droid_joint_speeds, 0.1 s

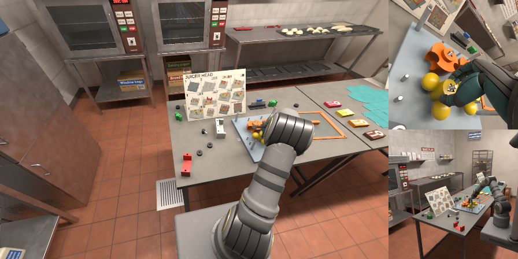R joints 40 39 -1 92 17 12 -24, 491 -351 81, -2 -6 -100, 84 -54 1, 35, tips 13 14 104, 18 61 106, 3 62 105. Torso joints 590. Base. Head -12 47. Camera 18 142 712, 67 -14 -73, -20 -98 0

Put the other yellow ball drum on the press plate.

[-0.06, -0.12, -0.07, 0.01, -0.02, 0.12, 0.05, 0.54, 0.003, -0.013, 0.001, 0.000, 0.000, 0.000, 0.000, 0.000, 0.000, 0.000, 0.000, 0.000, 0.00, 0.00, 0.00]
